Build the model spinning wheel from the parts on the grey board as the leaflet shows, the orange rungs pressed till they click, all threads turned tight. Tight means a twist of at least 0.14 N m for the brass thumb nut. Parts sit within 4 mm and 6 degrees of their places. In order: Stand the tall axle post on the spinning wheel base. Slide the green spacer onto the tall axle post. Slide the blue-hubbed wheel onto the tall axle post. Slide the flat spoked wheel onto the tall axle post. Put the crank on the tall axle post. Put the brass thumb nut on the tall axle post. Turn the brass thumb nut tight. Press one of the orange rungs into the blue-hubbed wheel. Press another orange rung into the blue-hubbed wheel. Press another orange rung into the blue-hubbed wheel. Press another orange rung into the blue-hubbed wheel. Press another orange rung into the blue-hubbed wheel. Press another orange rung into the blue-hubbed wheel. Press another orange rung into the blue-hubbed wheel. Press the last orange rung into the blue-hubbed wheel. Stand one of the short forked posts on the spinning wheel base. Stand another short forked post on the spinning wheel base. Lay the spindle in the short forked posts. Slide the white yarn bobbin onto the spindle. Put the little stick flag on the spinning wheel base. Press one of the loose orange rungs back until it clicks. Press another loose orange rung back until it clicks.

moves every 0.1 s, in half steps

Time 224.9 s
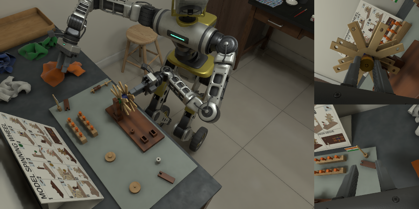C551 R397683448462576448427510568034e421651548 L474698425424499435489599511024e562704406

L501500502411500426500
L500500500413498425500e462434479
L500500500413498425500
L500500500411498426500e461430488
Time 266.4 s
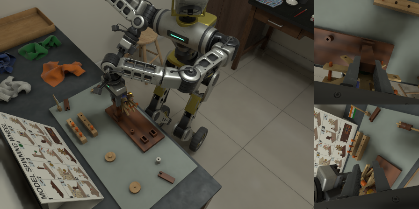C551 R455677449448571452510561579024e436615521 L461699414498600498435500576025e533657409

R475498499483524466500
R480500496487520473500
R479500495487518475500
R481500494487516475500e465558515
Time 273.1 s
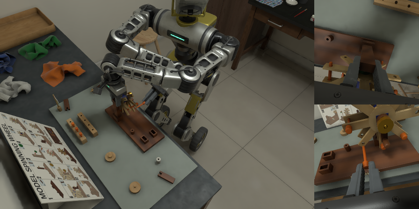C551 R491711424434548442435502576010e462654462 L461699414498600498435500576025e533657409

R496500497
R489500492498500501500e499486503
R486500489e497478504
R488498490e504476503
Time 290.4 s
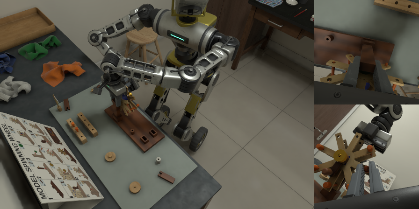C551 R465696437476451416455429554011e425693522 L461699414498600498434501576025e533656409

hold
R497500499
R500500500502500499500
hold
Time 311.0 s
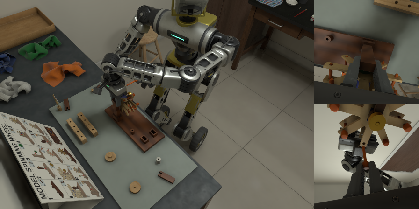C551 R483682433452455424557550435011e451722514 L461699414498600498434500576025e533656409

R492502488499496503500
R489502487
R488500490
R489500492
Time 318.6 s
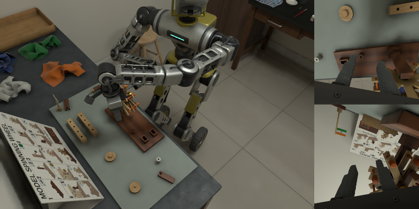C551 R458705441427501432557555439036e450724529 L465692392506600496466506594040e531651412

R395494474548472516500 L580526404499548489500
R405488462550462511500 L589524410499546489500
R417484454548456507500 L595526417501544488500
R427482452545452504500 L593526422500542487500e571508458
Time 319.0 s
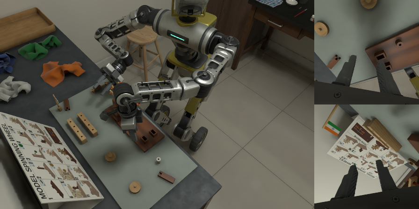C551 R435702432449524417561577484036e430701539 L487698370513599492504508600040e544654401

R441482454539450503500 L585528428503540487500e563506469
R457482459535452503500 L576530433504536489500
R471486470526462503500 L568540430503536487500
R487492487 L564554423503538487500
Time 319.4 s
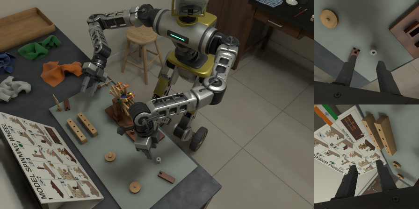C551 R426698425474541413558579520036e422682542 L503706355519598489532504595040e555657395

R498500496 L554564428504534489500
R502504499502500499500 L537568448503528492500
L520554472501518493500
L506526490
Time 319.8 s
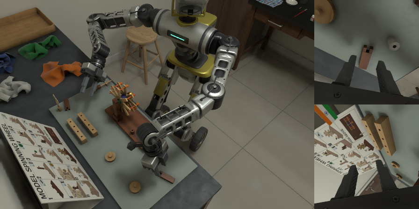C551 R426698425475542413559578521036e422681542 L510719346523597488548499588040e556663395

L499504498500502500500
hold
hold
L504522498
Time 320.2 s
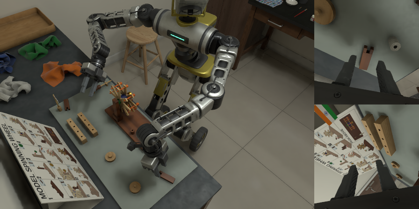C551 R426698425475542413559578521036e422682542 L510719345523597488548500587040e555664395

L509544496
L511548495
L507534496498500501500
L504520498
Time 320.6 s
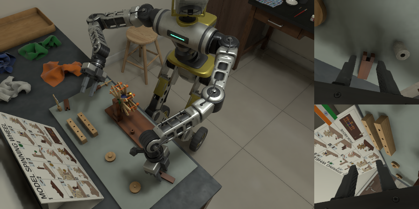C551 R426698425475542413559578521036e422682542 L512728345522597487548500587040e557668395

L504512498
hold
hold
hold
L500500500500500500460
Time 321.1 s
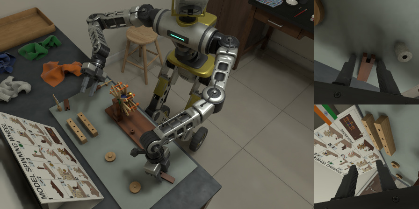C551 R426698425475542413559578521036e422682542 L512729344522597487548500587040e557669395

hold
hold
hold
L499486503497496504500
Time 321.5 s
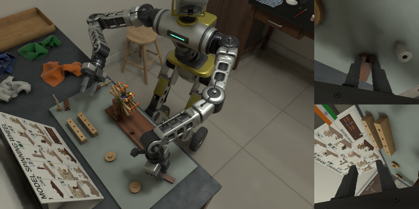C551 R426698425475542413559578521036e422682542 L512729344522597487548500587021e557669394

L496464504493492508500e528476488
L488448513485486519500
L480448528477478530500
L476448541475470539500
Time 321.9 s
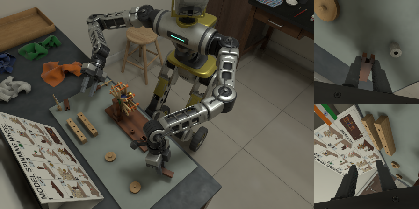C551 R426698425475542413559578521036e422682542 L509720347511597478538516591021e568664391

L470452555473464549500
L463454565473462558500
L463458570474462564500
L463460570479462569500
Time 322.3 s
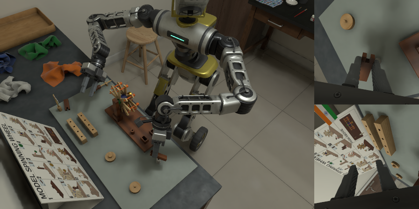C551 R426698425475542413559578521036e422682542 L503709360482588457500543590021e585664390

L464464567485466572500
L467468564488468575500
L471470559493472580500
L474476555496476582500
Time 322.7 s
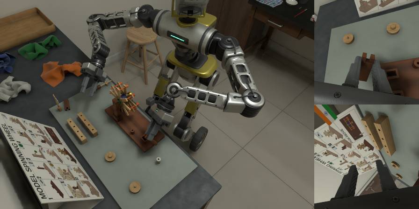C551 R426698425475542413559578521036e422682542 L496702374451564441455539580021e593671391

L479488548501482582500e530562516
L483502538504486579500e529568521
L489522523503492564500e523566524
L495536512503496541500
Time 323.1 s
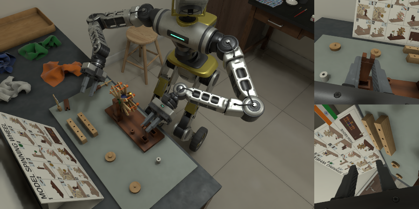C551 R426698425475542413559578521036e422681542 L492703382431532435433506574021e599684395

L497528504501500520500
hold
hold
hold
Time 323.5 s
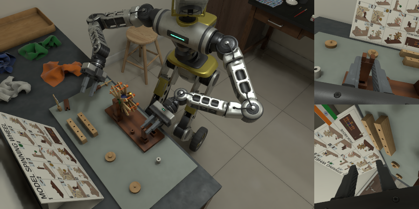C551 R426698425475542413559578521036e422682542 L492706383428526436433500574021e600688397

L502506499499500498500
L504512498498500496500
L502514499
L500514500
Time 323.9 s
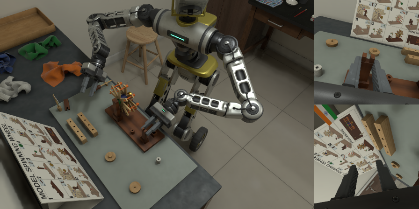C551 R426698425475542413559578521036e422682542 L492708382428526435433502574021e600689397

L500518500
L500522500
L500518500
L500512500
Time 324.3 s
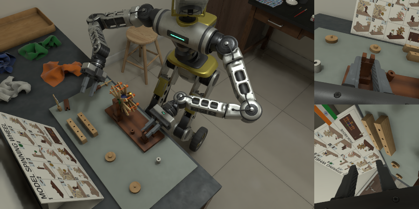C551 R426698425475542413559578521036e422682542 L492712382428526435433501574021e600691398

L500506500
hold
hold
hold
R500500500500500500504 L500500500500500500510
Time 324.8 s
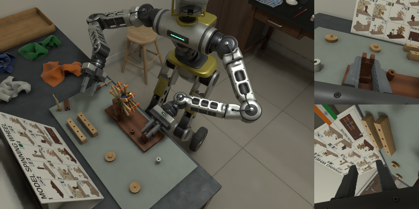C551 R426698425475542413559578521036e422682542 L492713383428526435433501574021e600691398

L500500500500500500509
hold
hold
R490506503511502490500 L511496508
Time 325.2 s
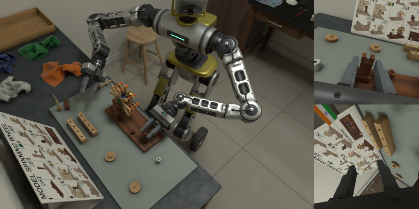C551 R426698425475542413559578521040e422682542 L492713383428526435433501574030e600691398

R475516508529504470500 L531486522502500499500
R459520516544506458500 L544474512504504496500
R442522527549510455500 L543458474511510490500
R428526536550512457500 L535446436514512488500
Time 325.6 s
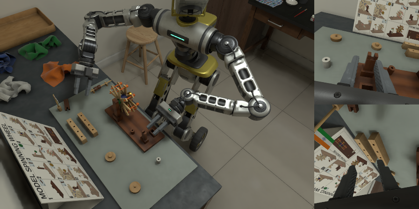C551 R417702428485570430578552535040e420676537 L500707383427531439436501577030e609685399

R419528543549512460500 L524442414518514487500
R413532546549514464500 L515452423517514489500
R411538547547516470500 L509472460
R426548539541514475500 L504494489
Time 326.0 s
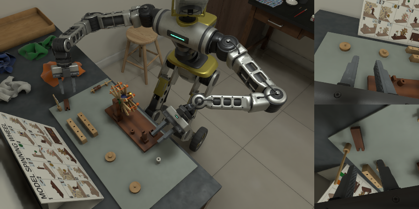C551 R399709437502592460591515539040e419673527 L504698369425542449443497582030e617672399

R452560524533512481500
R475556508521510489500
R490530503
R496508502503502501500
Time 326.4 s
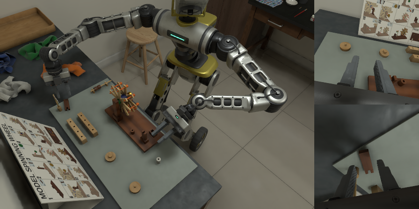C551 R393718440510596475594500535040e420674518 L504698368425542449442497582030e617672399

hold
hold
hold
R501522493
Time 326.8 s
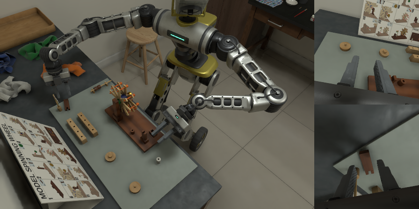C551 R393719441509597476594500535040e420674518 L504698368425542449442497582030e617672399

R501542488
R503546487
R502534490
R502522495
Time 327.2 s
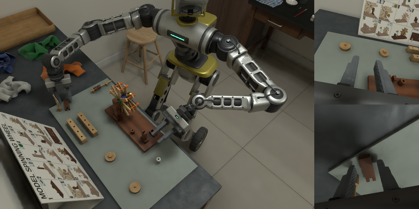C551 R393727438509597476594500534040e421678515 L504698368425542449442497582030e617672399

R501512497
R501504497
hold
hold
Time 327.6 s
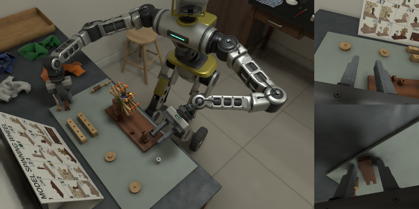C551 R393728438509597476594500534040e421678515 L504698368425542449442497582030e617672399

hold
R500500500500500500460
Re499494503
hold
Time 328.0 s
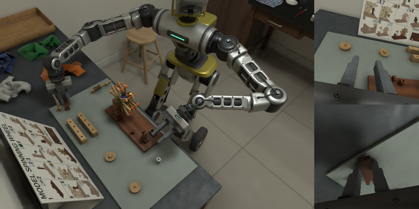C551 R393728438509597476594500534021e421678515 L504698368425542449442497582030e617672399

hold
R502488499500498500500
R507464496500494500500
R525448483501486502500
